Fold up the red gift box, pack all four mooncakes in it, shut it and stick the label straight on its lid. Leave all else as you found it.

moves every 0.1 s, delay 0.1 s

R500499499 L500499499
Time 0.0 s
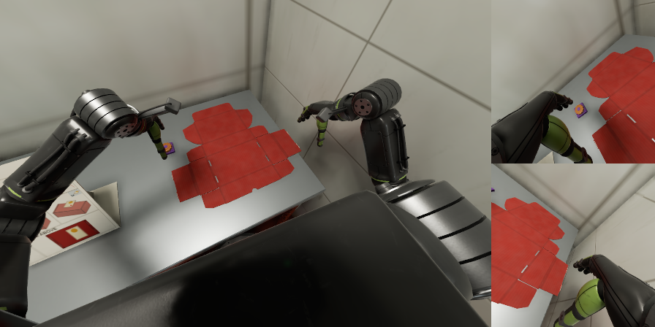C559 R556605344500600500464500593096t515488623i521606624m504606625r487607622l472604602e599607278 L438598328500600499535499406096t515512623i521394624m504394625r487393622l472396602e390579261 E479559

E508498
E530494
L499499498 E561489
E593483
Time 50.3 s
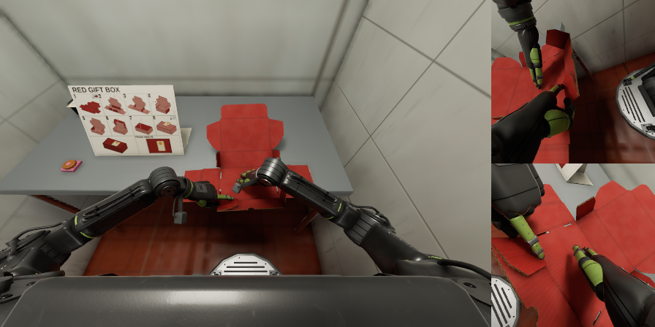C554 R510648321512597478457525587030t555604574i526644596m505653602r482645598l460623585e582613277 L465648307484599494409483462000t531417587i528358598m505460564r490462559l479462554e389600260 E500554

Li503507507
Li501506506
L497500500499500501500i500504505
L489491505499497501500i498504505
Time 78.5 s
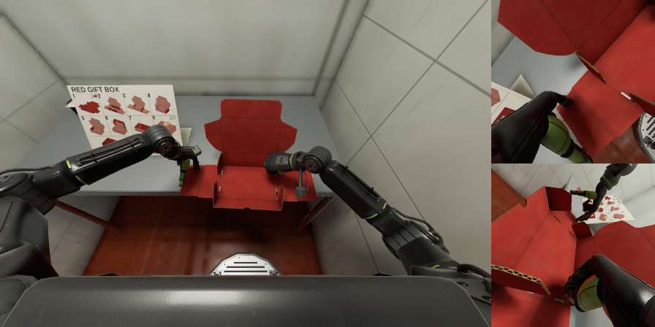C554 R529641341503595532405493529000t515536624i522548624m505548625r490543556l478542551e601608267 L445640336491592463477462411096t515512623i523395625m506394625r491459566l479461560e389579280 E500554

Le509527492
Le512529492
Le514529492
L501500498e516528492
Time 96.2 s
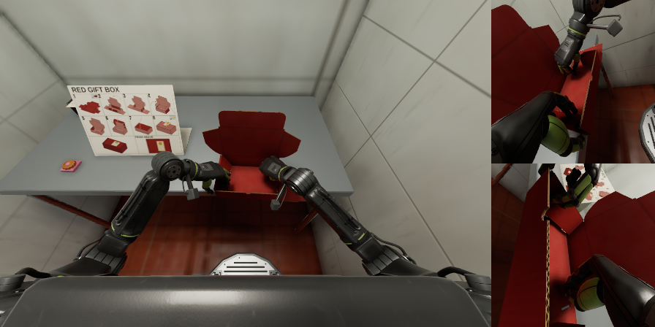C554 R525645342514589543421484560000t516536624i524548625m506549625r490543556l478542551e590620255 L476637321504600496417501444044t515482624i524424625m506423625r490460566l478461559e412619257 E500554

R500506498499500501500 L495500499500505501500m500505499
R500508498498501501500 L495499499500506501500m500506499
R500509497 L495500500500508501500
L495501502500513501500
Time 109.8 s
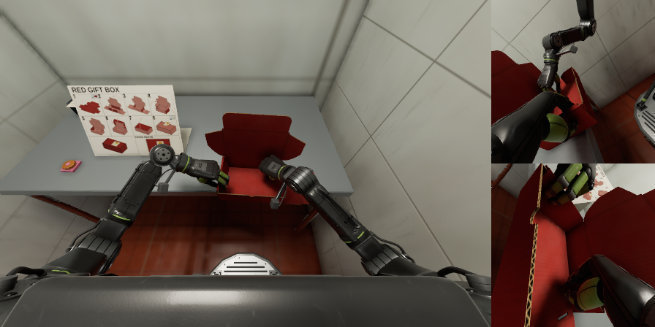C554 R525644342513590541422484560000t517537624i522551625m506547625r490543556l478542551e590620255 L474638323523597500403523501009t514451621i524427625m507426624r490457556l478458551e409615262 E500554

Ri496481490m499489493 L499499499500501494500
L499499499500501494500
Rt502528487i495485493m499490494 L499499499500501495500t496482490i499515496
L500499499500501495500
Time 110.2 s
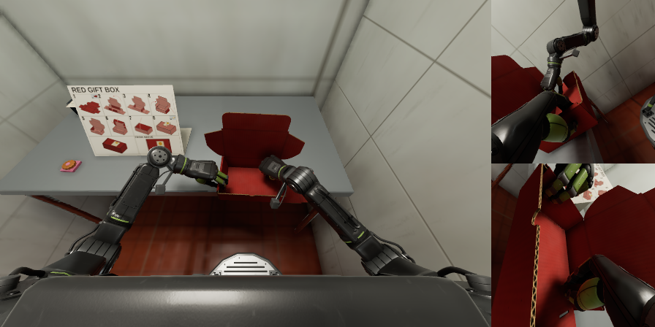C554 R525644342513590541422484560000t516537624i524549625m506548625r490543556l478542551e590620255 L474639323531595500405531502009t514451621i524427625m507426625r490457556l478458551e409616260 E500554

L500498499500501495500
Ri496482491m498487492 Lt495483491
L500498499500500498500
L501499498
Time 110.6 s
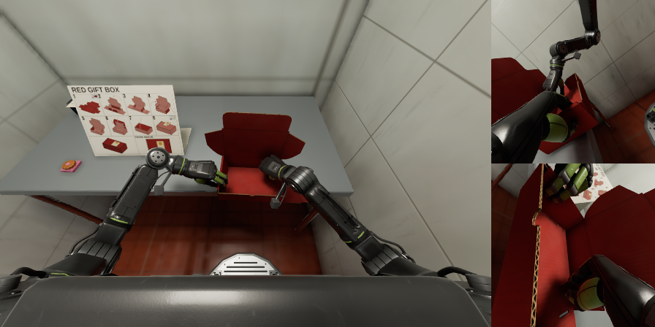C554 R525644342513590541422484560000t516537624i523549625m505548625r490543556l478542551e590620255 L474638323535594500406535501009t514450621i524427625m507426625r490457556l478458551e409616259 E500554

Rt502528487i495485492m500490494
hold
Ri495487493m501492496 Lt495484492m500514495
Ri495489495m502494497
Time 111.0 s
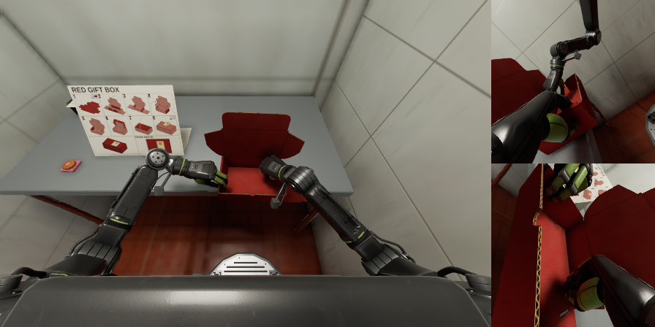C554 R525644342513590541422484560000t516536624i526548625m504548625r490543556l478542551e590620255 L474638323536593500407536501009t513451621i524427625m507426625r490457556l478458551e409616259 E500554

Rt501529487m501493496
Rm499489493
Rm500490494
hold
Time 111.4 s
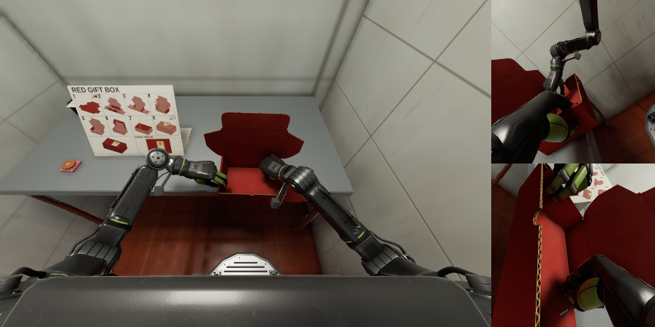C554 R526644342513590541422484561000t517536624i527549625m507548625r490543556l478542551e590620255 L474638323536593500407536501009t513452622i524428625m507427625r490457556l478458551e409616259 E500554

Rm497487492 L501497499
hold
hold
hold
R499501498m498488493 L502499499500502503500t498491496i500507499m500506498
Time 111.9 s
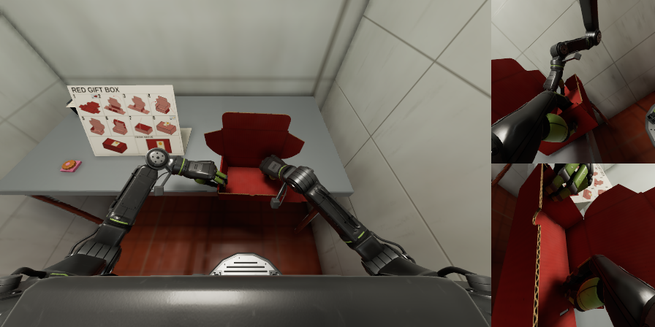C554 R525644342513590541422484560000t517536624i527549625m507548625r490543556l478542551e590620255 L475638323536593500407536501009t513452622i524428625m507427625r490457556l478458551e409616259 E500554

R499502498 L503499499501502507500t500499500i500499500m500500501
R499503498 L504499499501502508500t500502500i500498500m500498500
R500504498i493488494m499489494 L504499499500502508500t499503499i500496500m500496500
R500505498 L504499500500502508500t499511499i500495500m500494499r500501502l500501501
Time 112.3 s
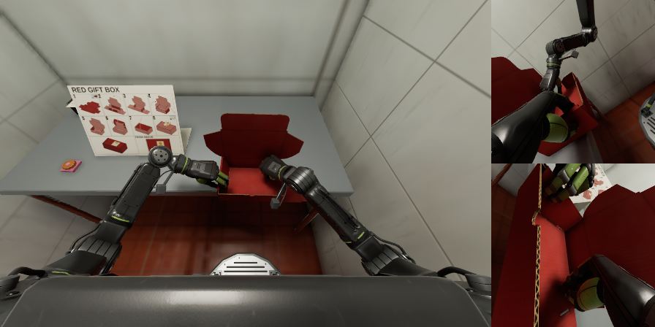C554 R525645342513590542422484560000t516536624i526549625m506548625r490543556l478542551e590620255 L475638323526596499404526504018t513458624i524425625m507425625r490457556l478458551e409615263 E500554

R500505498i494486493m499489494 L503499500501501508500t501518500i500496500m500495500r500503503l501502505
R500505498t502527488i495483491 L502500499501501507500t502520500i499497500m499496500r500502506l500501504
R501506498 L501500499500501505500t502510501i499498500m499499500r500501504l501502504
Rm498488493 Lt501502501l500501504
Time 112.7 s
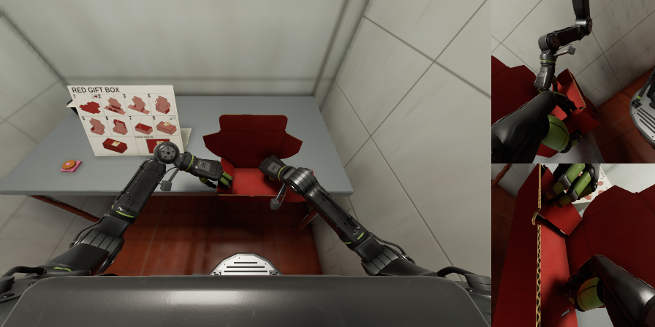C554 R525645342513590542422483560000t515537624i524549625m507548625r490543556l478542551e590620255 L476638323516599500401516506042t514477623i524419625m506419625r490460560l478460555e410614266 E500554

Ri495486493 L500500500500500501500m500501500r500500502l501501504
R500506498 Li500501500r500500502
Lr500500502
Ri496482491 Li500502500r500500502
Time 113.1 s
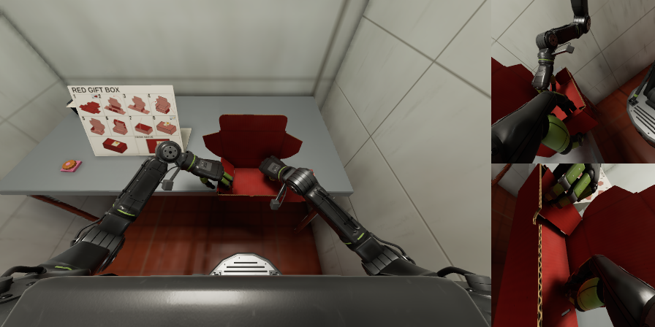C554 R525645342513590542422483560000t515537624i522549625m506548625r490543556l478542551e590620255 L476639323514599499401514506042t515476624i523418625m506419625r490460563l479461559e410614267 E500554

Lr500500502
Li500503500m500502501r500500502
Ri496484491
hold
hold
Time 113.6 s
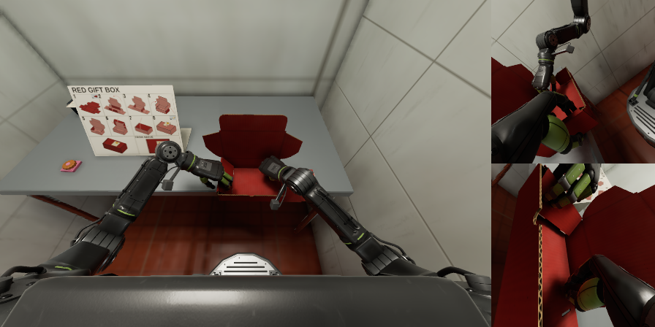C554 R525645342513590542422483560000t515536624i523549625m506548625r490543556l478542551e590620255 L476639323514599499401514506041t515476624i524420625m506420626r490460566l479461559e410614267 E500554

hold
Lm500500499
Li500503500
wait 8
L505499504505498503500
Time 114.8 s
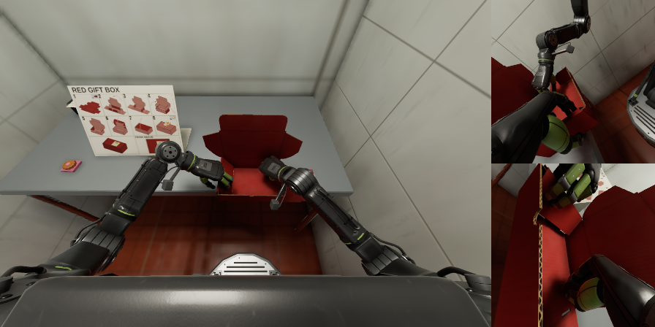C554 R525645342513590542422483560000t515537624i522549625m506548625r490543556l478542551e590620255 L476639323514599499401514506041t515476624i524420626m506420625r490460566l479461559e410614267 E500554

L509499507510497507500
L509500507513497507500i500502499m500501500
L507500507514497506500m500504500
L504501504515498504500m500507500
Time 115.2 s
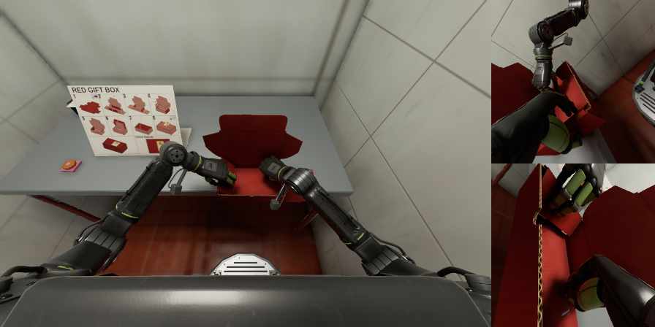C554 R525645342513590542422483560000t515537624i522549625m506548625r490543556l478542551e590620255 L479639327504598518400504503039t515476624i524423625m506421625r490460566l479461559e411614266 E500554

L502501503516499502500i500499500m500509500
L500503501516500502500m500506500
L499504501517500502500m500505500
L499506500517500502500i500502501e497507477
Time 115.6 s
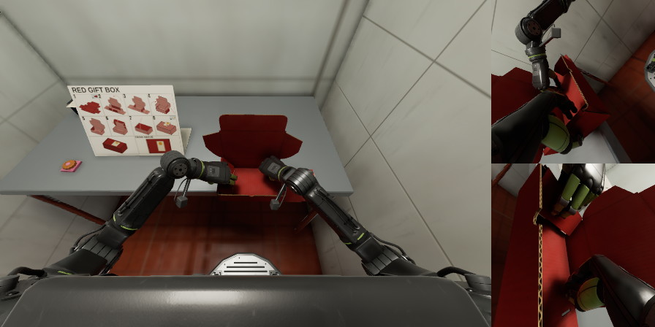C554 R525645342513590542422483560000t515537624i522549625m506548625r490543556l478542551e590620255 L479640329501591541400500503036t515476624i524422625m506428625r490460566l479461559e408616259 E500554

L499508499516500502500i500505501m500503500
L499507498513500502500i500508500m500503500
L499506499509500502500
Li500506500
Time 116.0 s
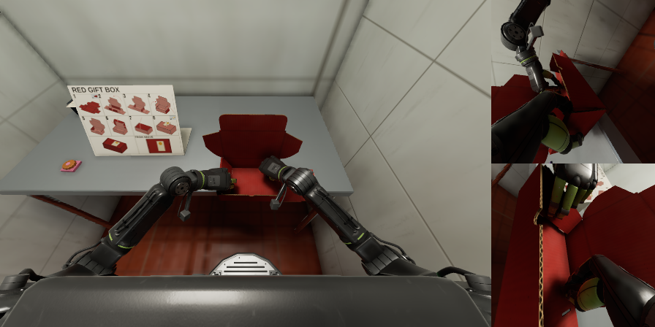C554 R525645342513590542422483560000t515537624i522549624m506548625r490543556l478542551e590620255 L479642329499581559400497502031t515476624i524427625m506432625r490460566l479461559e407618251 E500554

L498502500i500505500
Lm500499500
Li500504499m500498500
R500505499t503528488i496484492m499487492 Lt500496500i500503500m500505500
R500504499498500500500 Li500502500m500505500
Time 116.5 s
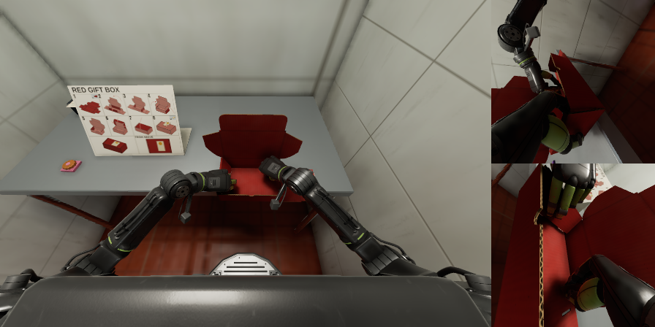C554 R525645342513590542422483560000t515537624i522549624m506548625r490543556l478542551e590620255 L479642329499581559400497503031t515476624i524429626m506431625r490460566l479461559e407618251 E500554

R499502500497500500500 Lt500496500i500501500m500505500
R499500500496500500500i496486493m500489494 L497501501t501500500i500502499m500502499
R499499500496500500500 L496501501t501488497i499508498m500507497r500500499l500499499
R499498501497500500500 Lt502475492i498514497m499513495r500500497l500500498
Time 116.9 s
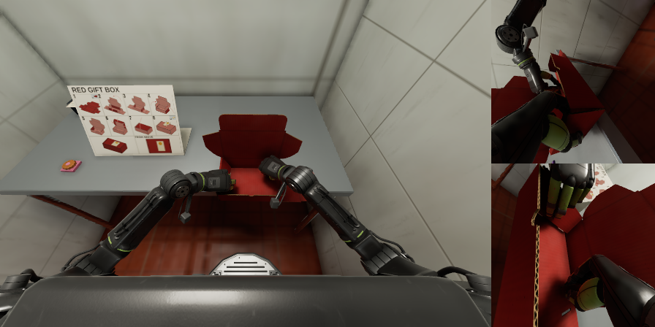C554 R525645342513591538422486561000t515537624i523549625m505548625r490543556l478542551e589619257 L479642329499581559400497503027t515474624i524429625m506434626r490460566l479461559e407618250 E500554

R500497501498500500500i496485492m500488493 L497501500500500500500t503467487i498518495m499517493l501500497
Lt504469487r500500497l501500497
R500498500499500501500 L499500499t504469487m500515493r500500497
Lr500500497l500500498
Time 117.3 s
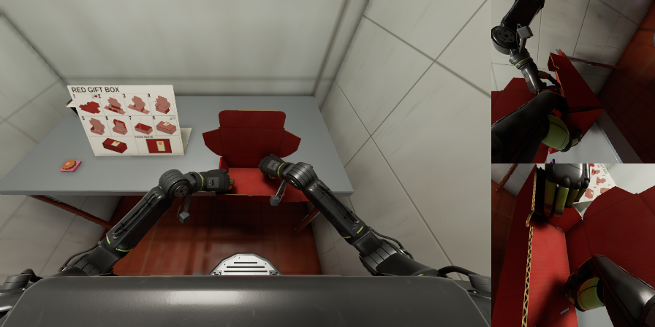C554 R525644342513592536422488561000t515537624i523549625m505548625r490543556l478542551e589619259 L478642329499581559400496503018t515469623i523435625m506438625r490459563l479461556e407617250 E500554

Lr500500497l500500498
Lr500500497l500499498
L500500499
Lt503471488r500499497l500499498
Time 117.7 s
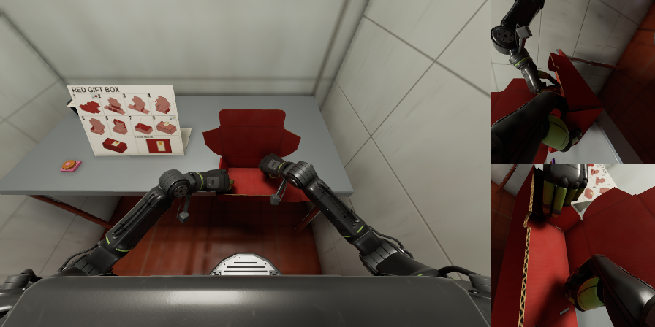C554 R525644342513593536422488561000t515536624i523549625m505548625r490543556l478542551e589619259 L478642329499581559400497502017t515468623i524435625m507438625r490459559l479460553e406617250 E500554

L500499499
hold
L499500499t503472488i498514496m499516493r499499499l500499499
Lt503475490i498512497m499514494r499499499
L499500499500500500500t502480493i499510498m499512495
L498499499499500498500t502477491i498512497m498514494l500499500
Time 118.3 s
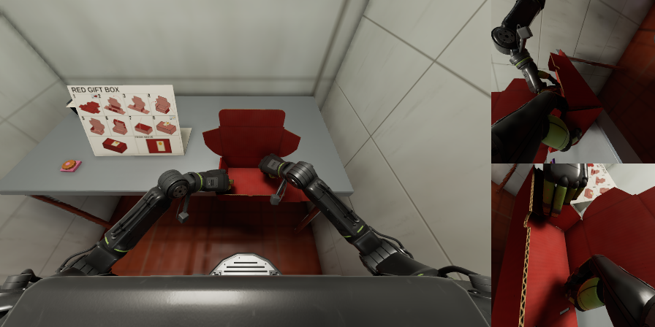C554 R525644342513593536422487561000t515536624i523548624m505549625r490543556l478542551e589619259 L478642329500581559400498503017t515468623i524434625m507437625r490457556l478459551e406617250 E500554

L498499500499500496500t503474489i498514495m498515493
L498499500499500496500t504472488i498515495m499516492
L498498500500500495500t504476490i499513495m500514493
L498498500500500495500t503482494i499509497m500511495
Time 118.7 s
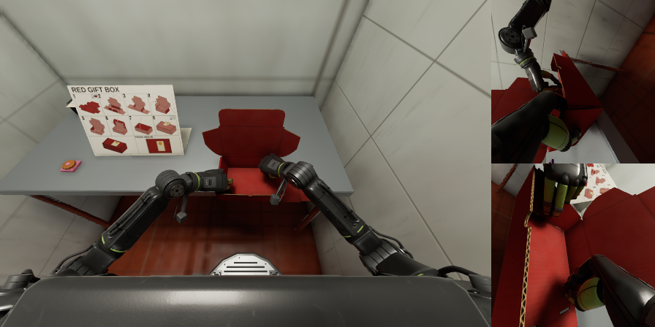C554 R525644342513593536422487561000t515537624i523548624m505549625r490543556l478542551e589619259 L477642329505581558400504503015t514467623i524435625m506437625r490457556l478458551e404616248 E500554

L498499499499500495500t504479492i498511496m499513494
L498499499499500494500t504476491i498513496m499515493
L498498499499500494500t505474489i498515495m499517492
L498498499499500495500
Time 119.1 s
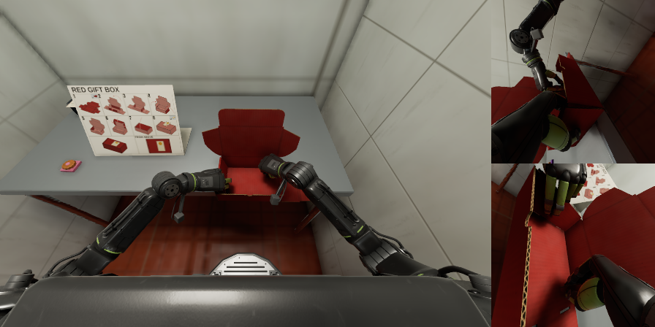C554 R525644342513593536422487561000t515537624i523548624m505549625r490543556l478542551e589619259 L477642329512582557401512503015t513466623i523435625m505437625r490457556l478458551e402615247 E500554

L499498499499500495500t506472488i498516495m500519491
L499498500500500495500
L499498500500500496500
L500498499
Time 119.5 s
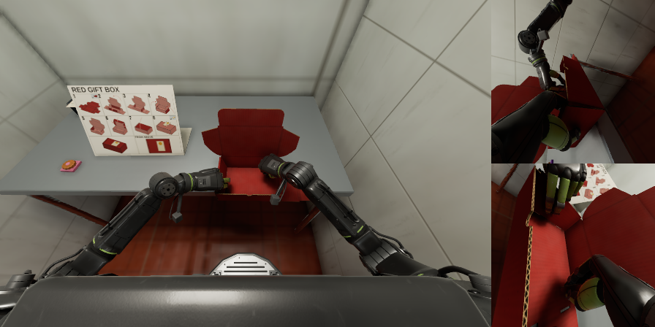C554 R525644342513593536422487561000t515537624i523548624m505549625r490543556l478542551e589619259 L476642329517581556402518503014t514466623i524436625m507437626r490457556l478458551e401615246 E500554

hold
hold
L500498498500500496500
L500498498500500494500
L499498499500500493500t507473489m498520490
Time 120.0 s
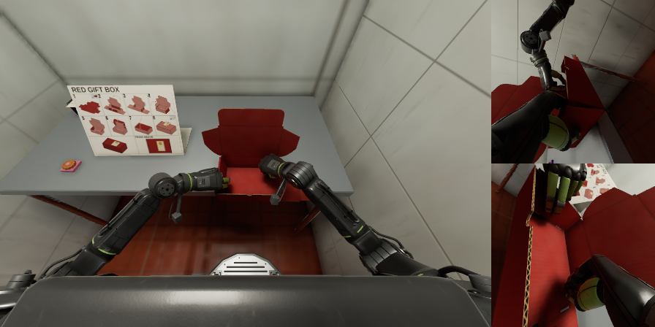C554 R525644342513593536422487561000t515537624i523548624m505549625r490543556l478542551e589619259 L476642329519581556402522503014t514466623i524436625m507437626r490457556l478458551e400614245 E500554

Rt502527488i496486493m500487492 L499498500500500493500
L499498500500500493500
Ri496485492m500486491 L499498499500500492500
Ri497483491m498484490 L499498499500500492500
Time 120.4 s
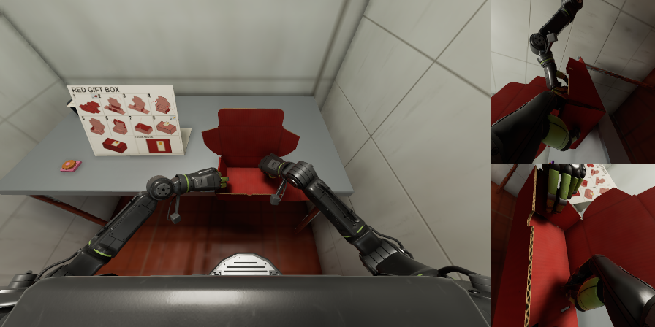C554 R525644342513593536422487561000t514537624i521549624m506549625r490543556l478542551e589619259 L476642329527579555405531502013t513465623i524437625m506437626r490457556l478458551e400614243 E500554

L499498499500500492500
Ri496485493m499485491 L499498499500500492500
L500499499500500493500t509474489m499521488
L500498498500500495500
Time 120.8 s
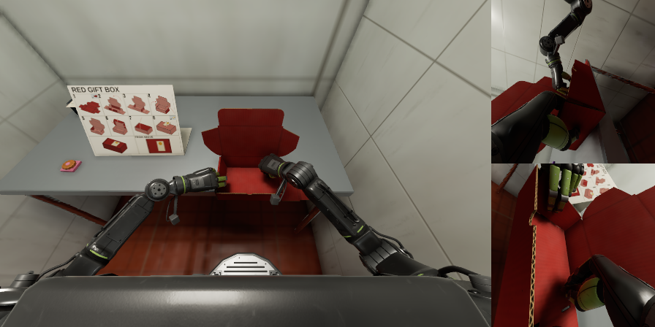C554 R525644342513593536422487561000t514536624i523548625m506549625r490543556l478542551e589619259 L476641329535576555409541502013t512465623i524437625m506436627r490457556l478458551e400614241 E500554

Ri496487493m498485490 L500498499
L500498499501500498500
Lm499522487
Rt503527488i496485492m498484490
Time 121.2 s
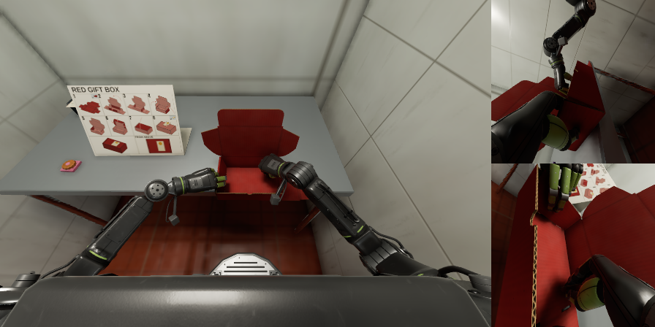C554 R525644342513593536422487561000t514537624i522548624m507549625r490543556l478542551e589619259 L476641329537575555410543502013t512464622i524437625m506436627r490457556l478458551e400615241 E500554

hold
Ri496486493
Ri496489494 Lt511475490m498523487
R501500499500499500500
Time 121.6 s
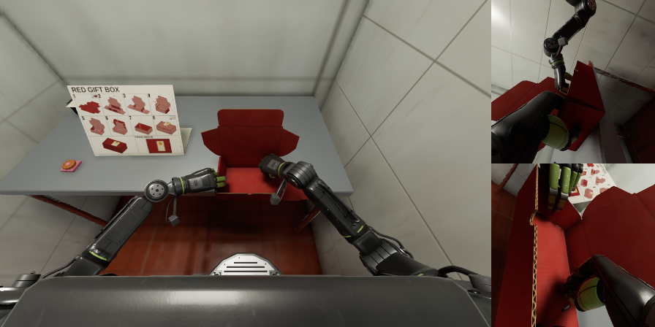C554 R525644342513593536422487561000t515536624i525547624m506549625r490543556l478542551e589619259 L476641329537575555410543502013t513464622i524437625m507436627r490457556l478458551e400615241 E500554

R505500496498493499500i495491496
R509499493496487499500i495493497
R511498493496484499500i495491495
R512498494496483500500i495488494
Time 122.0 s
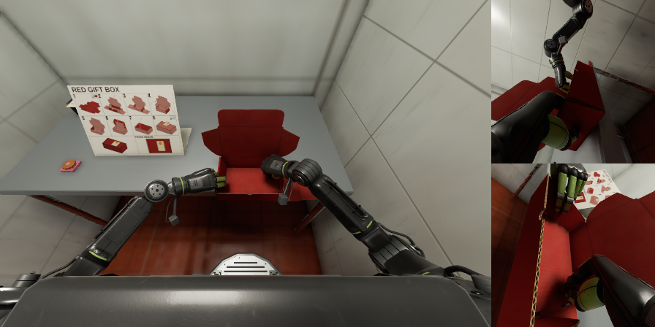C554 R528644340509594534412491548000t515536624i524548624m506549625r490543556l478542551e597614261 L476641329537575555410543503012t513464623i524437625m507436627r490457556l478458551e400615241 E500554

R511498495496483499500 L501499499500500499500
R511499495496484498500i496487493 Lt511475490m498524486
R511499497496484499500t504527488i497484492
R511498498496483499500
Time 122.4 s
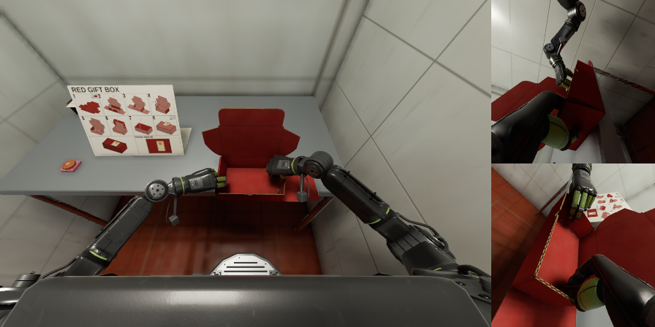C554 R532644338503595530403495525000t514536624i521548624m506549625r490543556l478542551e604606265 L476641329537575555410543503012t513464623i524437625m507436627r490457556l478458551e400615241 E500554

R511498498496484498500 Lt512475489
R511499498496485498500i497486493
R508499498497487498500
R505499499498491499500 L500498499
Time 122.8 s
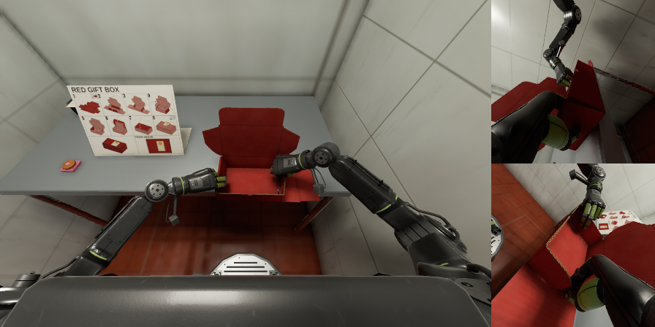C554 R536643337500597525400499502000t514536624i522547624m506549625r490543556l478542551e606602269 L476641329537575555410543503012t513464622i524437625m507436627r490457556l478458551e400615241 E500554

R503499499499496500500
hold
Lt513476490m498525485
hold
Rt503522492i498490495m499488493
Rt501508498i499497499m500496498
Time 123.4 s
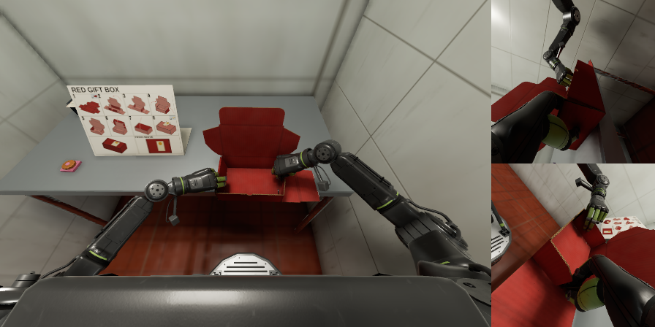C554 R537643337499597524400499498000t514536624i522547624m506549625r490543556l478542551e606601270 L476641329537575555410543503012t513464623i524437625m507436627r490457556l478458551e400615241 E500554

R500499500499500500500t500499500i499501500m500501500
Rt500498499i499504500m500503500
R500498500t500496499i500506500m500505500
R499492499t501491500i500515501m500515501r500498504l501498502 Lt514475489m498525484
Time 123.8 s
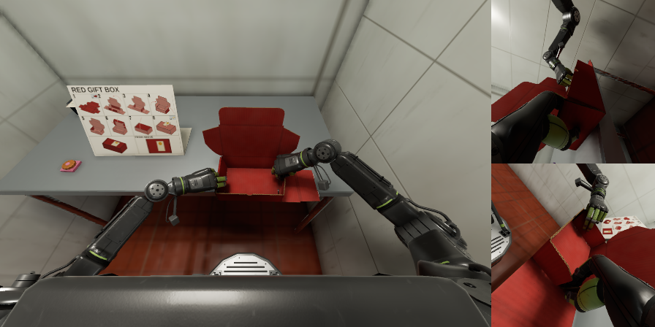C554 R537643337499597523400499498002t514533624i523549624m506551625r490543556l478542551e606601270 L476641329537575555410543503012t513464623i524437625m507436627r490457556l478458551e400615241 E500554

R499485499499501500500i500514501m500514500r500499503l500499503
R499475500498502500500t501496500m500509500r500498507l500499504
R499467501t500501500i501504500r500499505l500499503
R499470500499501500500r500500504l501498504 Lt509475490m499521487
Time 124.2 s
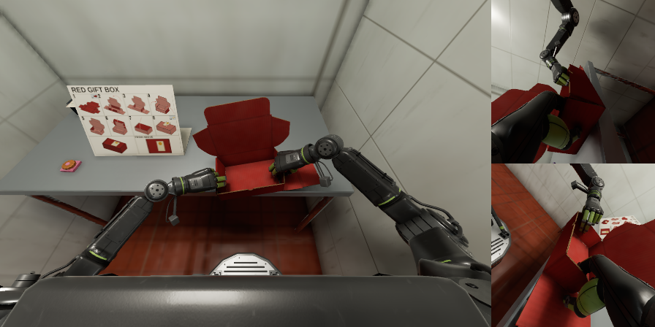C554 R536635337499598522400499500024t515525624i523564625m506565625r490541561l478541555e607598273 L476641329537575555410543503012t518465623i524437625m506439625r490457556l478458551e400615241 E500554

R499478499499502500500r500500502
R500488499t501501500r500500502l501499503 Lt506474489
hold
Rr500499501 Lt503473488i498513495
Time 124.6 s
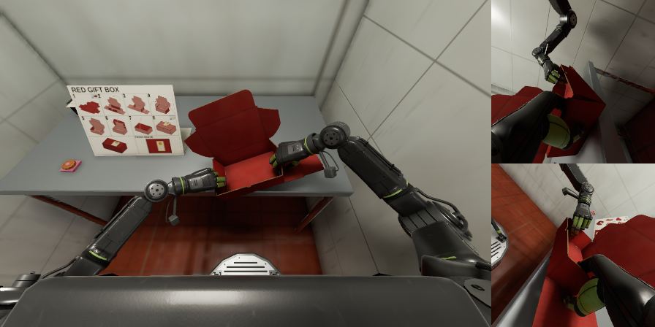C554 R536627337500598521400499502022t515527624i524565625m506565625r490541565l479538559e608596275 L476641329538574555410544503012t521466624i524437625m508441624r490457556l478458551e400615241 E500554

Rr500499501l500501501
R499499499499501500500t500504500i500496500m500496500
R496499499496506502500
R494499499494511504500t500504500i500496500m500496500 Lt502474489
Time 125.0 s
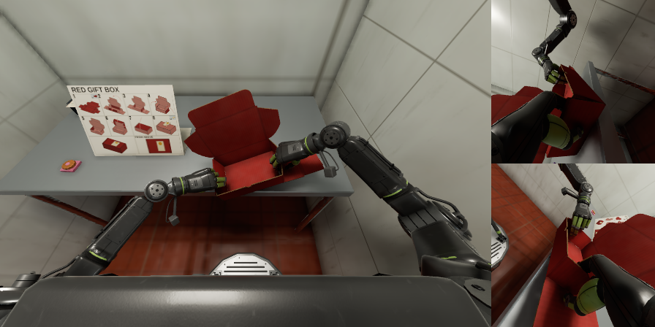C554 R535627337499598518400498506017t515530624i524562625m506562625r490540566l479539560e607597275 L476641329538574555410544503012t520466623i524437625m508441624r490457556l478458551e400615240 E500554

R493500498492514505500t500504500i500496500m500496500
R492499497492514506500i500496500m500496500
R492499498492514506500t500504500i500496500m500495500
R492500498492514505500t500504500i500496500m500495500
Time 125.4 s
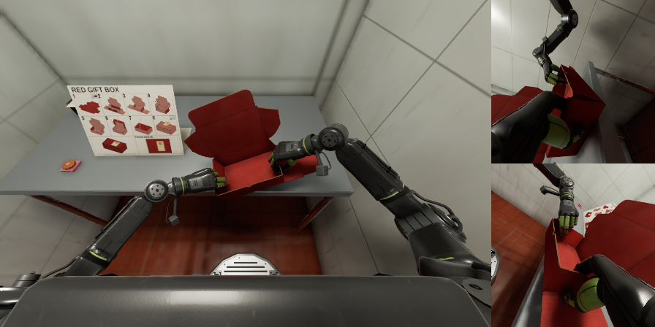C554 R532628336493600507404492527009t515533624i524557625m506558625r490540566l479539560e606599274 L476641329538574555410544503012t520466624i524437625m508441624r490457556l478458551e400615240 E500554

R493500498492514505500t500499500i500496500m501500500 Lt501474489
R493499497492514506500i500495500m500500499
R492500497492514506500t502505499i500499500m500497499
R492500498492514505500t505518495i498496498m499491497r500501499l500500498
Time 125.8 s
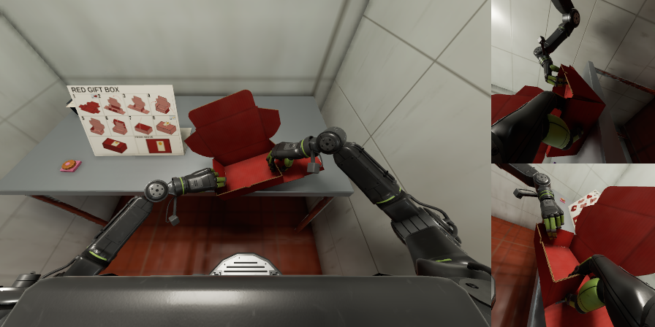C554 R529628335486599496413489548011t510529625i524552625m507558626r490540566l479539560e605601272 L476641329538574555410544502012t519466624i524438625m508441624r490457556l478458551e400615240 E500554

R492499498492514505500t508531489i497491495m498486493r500500497
R492500498492514506500t510539483i497487493m498481489l501500497 Lt500473488i498511496m497518489
R491500498492515506500i498490495m498482490r500500497
R490499497492515506500t515536485i498494497r500500497l501501498 Lm499515491
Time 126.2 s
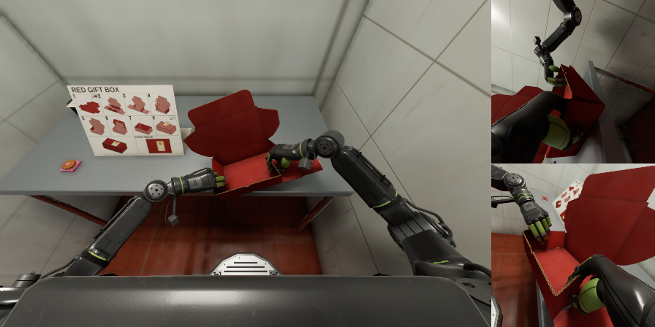C554 R526628335478597488426491567000t500535622i522544620m507554625r490540563l479539557e603604270 L475641329537575555410543502012t516468624i523439624m501443623r490457556l478458551e400615240 E500554

R489499496492515507500i498496499r500500497l501500498 Lm504512494
R489499497492515508500t520532487i498495498m496488494r500500497l500500498
R489498497492515509500
R488498497492515509500t526532489i499495498m497489495r500501497l500500498 Lt502471488i500509497m500514492
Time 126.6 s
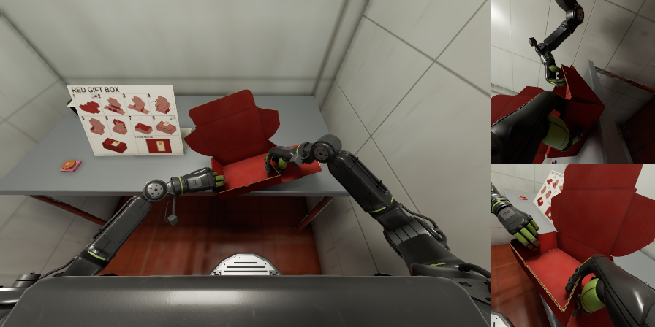C554 R523629334468593482443496582000t489538618i521542620m508549622r490540560l479540554e601607268 L475641329537574556410543502012t517468624i523439624m506442623r490457556l478458551e400614241 E500554

R487499496492515509500
R487499496492515509500t530530492i499496499l500501498
R488498496491514509500m499489494r499501498
R491500496491514508500t519508499i500498499l500501499 Lt501472488
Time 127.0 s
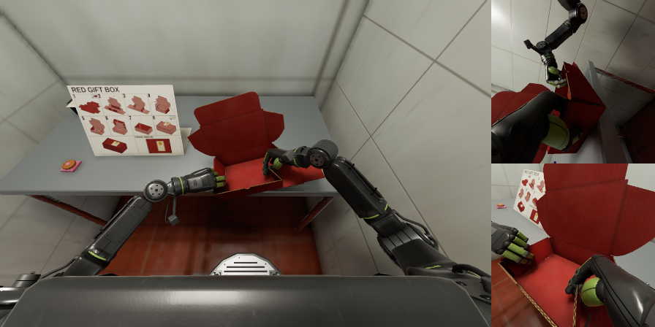C554 R518628332455587480463502593000t498560612i520538619m505545621r490541557l478541552e598611266 L476641329538575555410544502012t516467623i524439624m505441624r490457556l478458551e400615241 E500554

R491502496492514506500i500498499r500501499l500501499
R490504497493512505500t520509498m499492496r500502499l500501499
R492503498496507503500i500500501
R497501499t519509497i500500501m499491495
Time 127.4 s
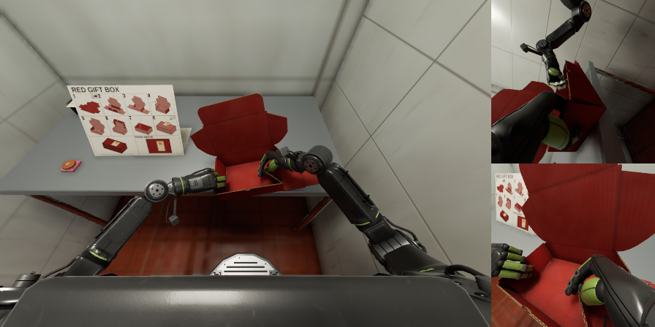C554 R514630331445581480478510597000t500561613i520536619m507546622r490543556l478542551e594615263 L476641329538574555410544503012t516467623i524439624m505440624r490457556l478458551e400615241 E500554

Rt518509497
R500499499500500500500t517507498m498491494
Rt517500503i501503502m500495497r500501498l500501498
R494504499t516493506i502507503m500500499 L500499499500500500500
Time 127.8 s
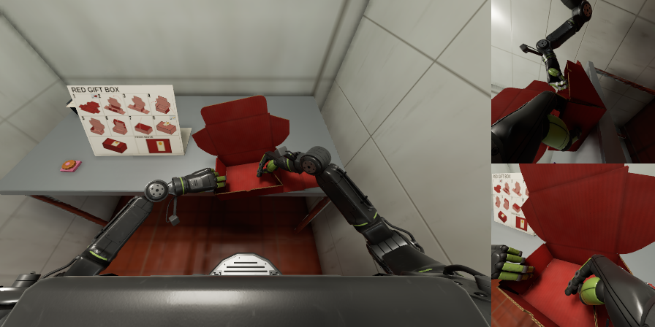C554 R513630331445581480478510597000t500560614i520537620m507546622r490543555l478542550e593615263 L476641329538574555410544503012t515467623i524439624m505440624r490457556l478458551e400615241 E500554

R488509499500501500500t514484509i503510504m500504501r500501498
R485511499500502500500t513482509i503509503m500505501r500500501l501499501
R484512499500502500500m501505502r500499503l501498503 L499499500
R476518500r500498505l501498504
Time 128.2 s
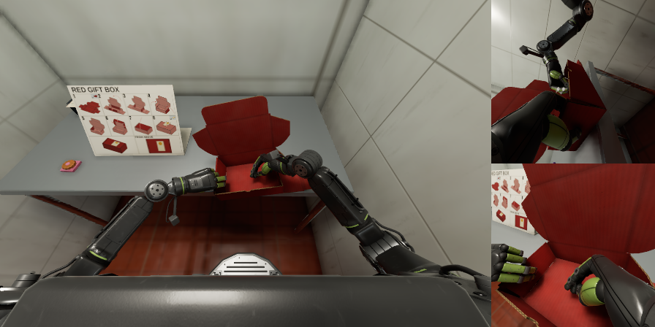C554 R507635332444581480480510598000t500556615i523548624m507547623r490543555l478542550e588618263 L476641329538575555410544503012t515466623i524439624m505440624r490457556l478458551e400615241 E500554

R468523500t513485507i500500501m501505503
R469523499r500499503l501500502
R475520499t512485506m501505503
R483515499l500500501 Lt502473489m500517491
